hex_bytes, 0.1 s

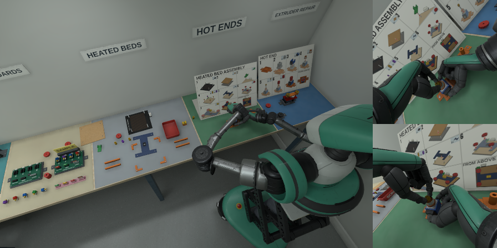R 284 1027 706, -81 52 -26, -31 -1 95, 22, tips 15 21 124, 14 70 125, 6 45 63, -10 43 56, -22 42 51. L 278 981 710, -1 100 1, -2 1 -100, 0, tips 15 -35 124, 16 -57 125, 6 -44 69, -10 -40 61, -21 -40 55. Base. Camera 1061, -2 83 56, 100 3 0

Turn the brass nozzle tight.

800800800800800800EE88008008008008008008008008008008008008008008007F67F98008097F7A37FF88008008008008008008007FF7F48008008007FB8017F4800800800
